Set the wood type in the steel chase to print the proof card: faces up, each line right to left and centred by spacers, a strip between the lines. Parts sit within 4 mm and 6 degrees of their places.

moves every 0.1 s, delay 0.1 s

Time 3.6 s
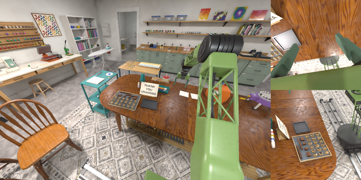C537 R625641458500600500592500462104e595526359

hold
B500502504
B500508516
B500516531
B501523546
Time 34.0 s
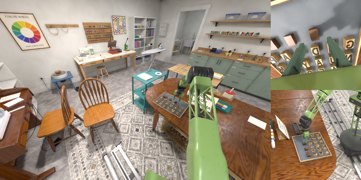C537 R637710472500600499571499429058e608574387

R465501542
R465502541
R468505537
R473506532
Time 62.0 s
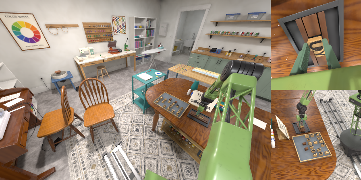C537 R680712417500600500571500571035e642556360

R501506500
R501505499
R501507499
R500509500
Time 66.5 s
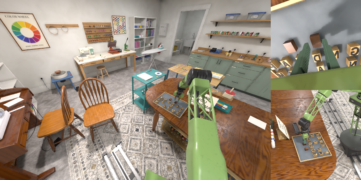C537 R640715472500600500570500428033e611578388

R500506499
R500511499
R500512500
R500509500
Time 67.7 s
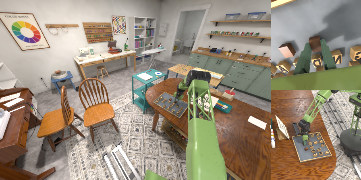C537 R640720472500600500570500428025e611582389

hold
R500499500
R500494500
R500488499
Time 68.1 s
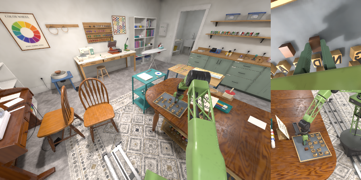C537 R640720472500600500570500428025e611582389

R504482495
R511480490
R522481481
R531484473
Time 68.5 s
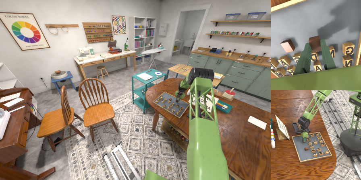C537 R644713469500600501570500428025e612576386

R536490467
R538493465
R539497464499499500500
R540499464
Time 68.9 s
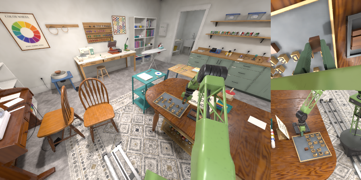C537 R659709455500600501570501429025e622568378

R539500463
R539500464
R539500464
R539500464
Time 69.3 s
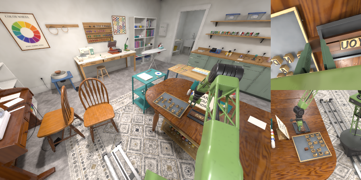C537 R676708439500600500570500429025e634563370

R539500464
R539500464
R539501464
R538502465
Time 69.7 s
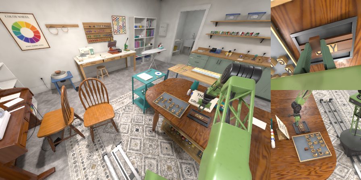C537 R692709424500600500570500429025e645561361

R535505468
R530508473
R521511481500499500500
R513512488
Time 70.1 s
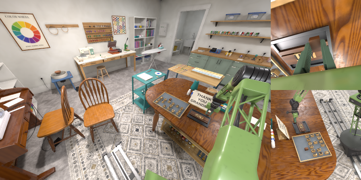C537 R706711411499600500571500429025e656561353

R506508495
R502503498500500499500
hold
hold
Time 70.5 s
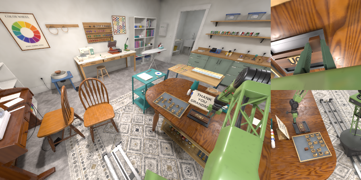C537 R709714409500600500571500430025e659563352

R500506501
R500511501
R498511499
R496506496
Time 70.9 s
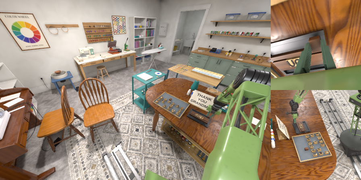C537 R708717409500600500571500430025e659565353

R497506496
R500509498
R501509499
R501505498500500500510
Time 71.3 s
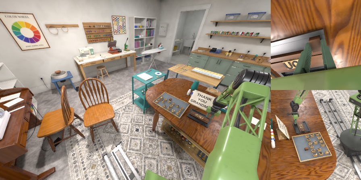C537 R708720408500600500571500430025e660566353

R501502499500500500507
hold
hold
R500499500
R500494500
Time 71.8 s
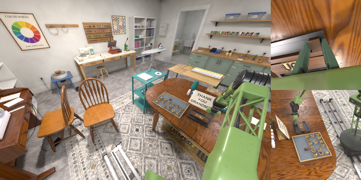C537 R708721407500600500571500430032e660567353

R499488500
R495484504
R490484510
R480486520
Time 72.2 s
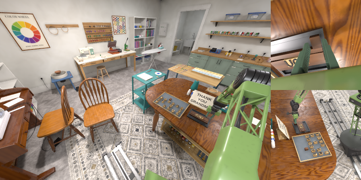C537 R707717408500600500571500430032e659564353

R471488528
R465493533
R463496535
R462498536500501500500
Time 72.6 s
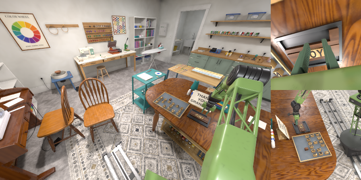C537 R696712419500600500571500430032e650561358

R462499536
R462500536
R463500537
R463500536
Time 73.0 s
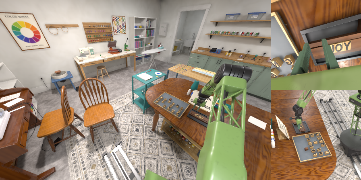C537 R680711434500600500570500429032e638563367

R463500536
R462500536
R462501536
R463501536
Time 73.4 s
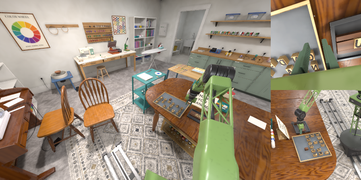C537 R664711450500600500570500429032e627567376

R463500536
R462500536
R462500536500501500500
R463501537
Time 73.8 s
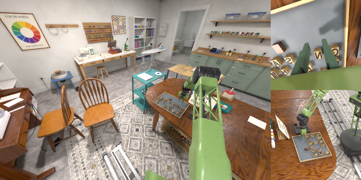C537 R648711465500600500570500429032e616573384

R463502536
R466505532
R471505527
R480507519
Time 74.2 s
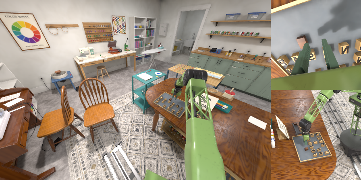C537 R633712480500600499570499428032e605581391

R488508512
R495506506
hold
R500500500
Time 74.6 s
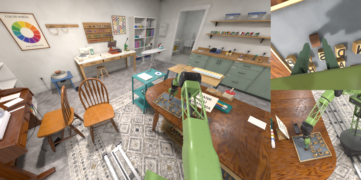C537 R627715486500600499570499428032e601587394

hold
hold
hold
R500507500
R500512500
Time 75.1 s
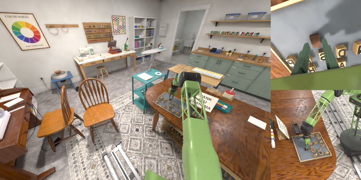C537 R626715486500600500570500428032e601587394

R500513500
R500508500
R500505500
R500505500
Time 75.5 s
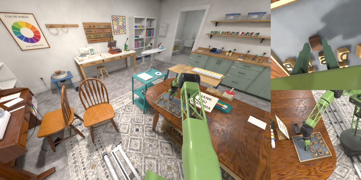C537 R626719486500600500570500428032e601590395

hold
R500501500500500500480
hold
hold
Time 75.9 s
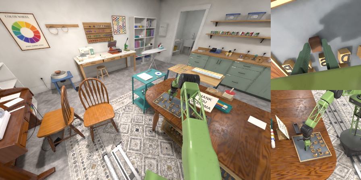C537 R626721486500600500570500428029e601591395

hold
hold
hold
R500497500
R500491500
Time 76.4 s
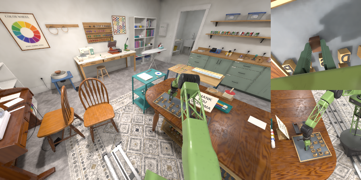C537 R626721486500600500570500428025e601591395

R502484497
R507479493
R517479485
R528482475500500501500
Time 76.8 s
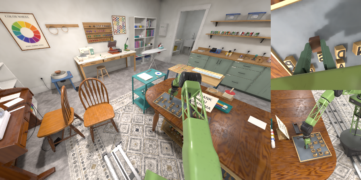C537 R628715485500600500570500428025e602586393

R536487467
R540491463
R541496462
R542499462
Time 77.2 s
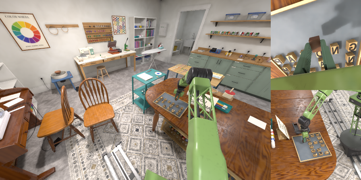C537 R642709472500600500570501428025e611575386

R542499462500499500500
R541500462
R541501462
R542501462
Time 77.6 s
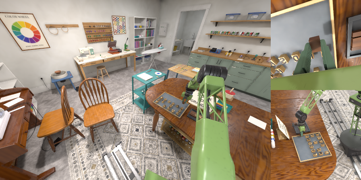C537 R659709456499600500570501429025e624568378

R539503463
R535506468
R527510475499499499500
R518512483
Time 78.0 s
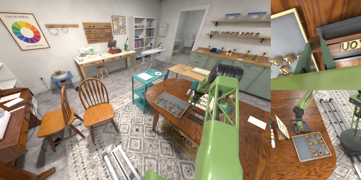C537 R676710440499600501570501429025e635565370

R510510491
R504505497
hold
hold
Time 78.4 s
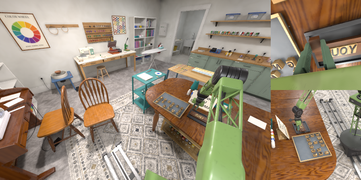C537 R681714435500600500571500430025e639566368

hold
R500506501
R500512501
R498512499
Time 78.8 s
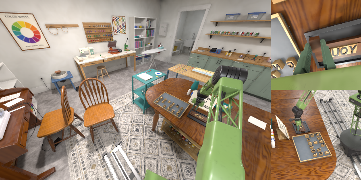C537 R681715436500600500571500430025e640567369

R497506497501500500500
R497505498
R499508500
R498508501
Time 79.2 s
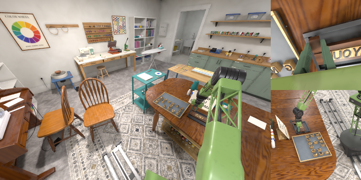C537 R680719435500600501571500430025e640569370

R498505501500500500510
R499503501500500500507
hold
hold
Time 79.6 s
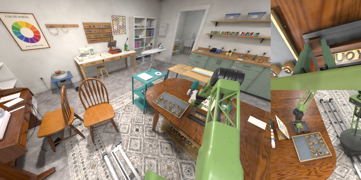C537 R680721435500600500571500430031e640571370

R500499500
R500494500
R499488500500499500510
R493483502500494500500
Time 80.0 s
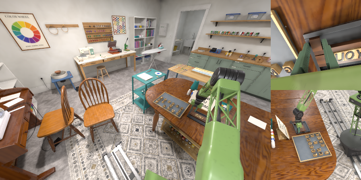C537 R680719435500600500571500430032e640570370

R485483505500489500500
R472485511500485500500
R460488515499482500500
R451492518499481500500
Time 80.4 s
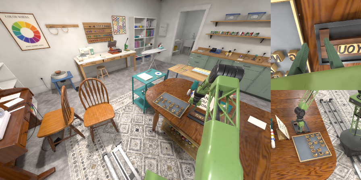C537 R671713439500600500582500443042e634564370

R448495519500481500500
R448498520500481500500
R447500520500480500500
R447500519500480500500
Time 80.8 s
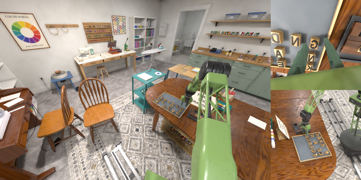C537 R649711447500600500595500469042e620561376

R447500519500481500500
R448500519500481501500
R448500520500481501500
R448500520500481500500
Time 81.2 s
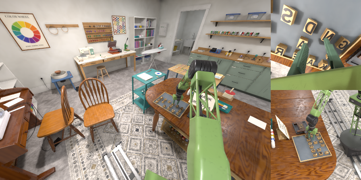C537 R626711455500600500600500498042e605561381

R447500519500481500500
R447500519500481500500
R447500519500481500500
R447501520500481500500
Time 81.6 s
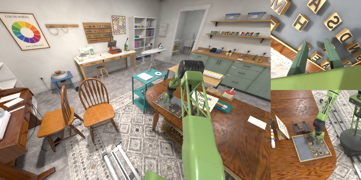C537 R604711464500600500596500526042e590563386

R449502519500481501500
R453503517500480501500
R459505515501481500500
R471508511501484500500
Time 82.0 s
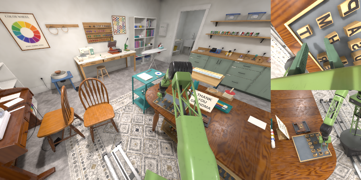C537 R583712472500600500585500553042e576566390

R483508507500488500500
R493505503500493500500
hold
hold
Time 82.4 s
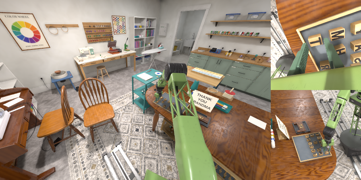C537 R576714474501600500576500565042e570569393

hold
R500507500
R500512500
R500513500
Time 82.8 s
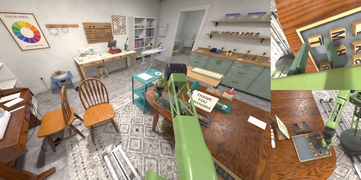C537 R576716474500600500576500565042e570570393

R500508500
hold
hold
R500499500500500500480
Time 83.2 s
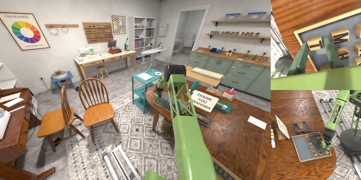C537 R576719474500600500576500565042e570573394

hold
hold
hold
hold
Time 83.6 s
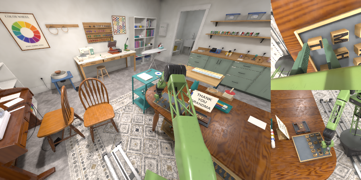C537 R576719474500600500576500565035e570573394

hold
R500499500
R500494500
R501488499
R506482497
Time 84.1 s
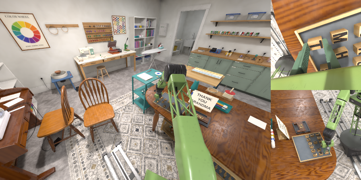C537 R576717474500600500576500565035e570572394

R513480494
R526481488
R538484482500499500500
R546490478
